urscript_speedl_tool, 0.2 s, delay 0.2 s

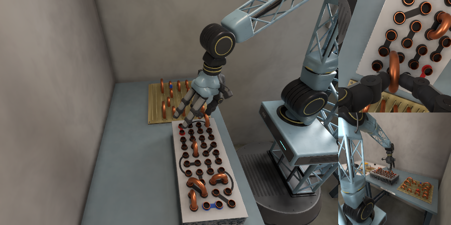R 114 514 576, -6 100 -2, -89 -7 -45, 9, tips 0 -18 175, 30 106 172, 0 15 178, -30 107 171. Base. Camera 694, -3 66 75, 100 5 0

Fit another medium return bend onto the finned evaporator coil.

speedl(in_tool([0.208, 0.107, -0.027, 0.01, -0.01, -0.39]), a=5)
rq_move(255)
set_thumb([0.000, 0.000, 0.000])
set_index([0.000, 0.000, 0.000])
set_middle([0.000, 0.000, 0.000])
set_ring([0.000, 0.000, 0.000])
set_base([0.000, 0.000, 0.00])
